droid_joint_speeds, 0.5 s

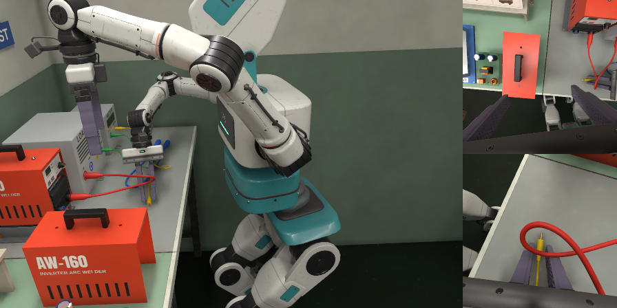R joints 88 52 -95 120 -85 60 -21, 393 -91 797, 2 45 -89, 100 -7 -1, 23. L joints 147 16 -130 59 -36 105 -149, 478 175 1146, 0 0 -100, 0 -100 0, 128. Torso joints 240. Base. Camera 373 995 1484, -21 -86 -46, -97 25 -4

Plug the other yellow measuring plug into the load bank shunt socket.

[0.00, -0.01, 0.00, 0.00, -0.01, 0.00, 0.01, 1.00, 0.00, 0.00, 0.00, 0.00, 0.00, 0.00, 0.00, 0.00, 0.000, 0.000, 0.000, 0.000]
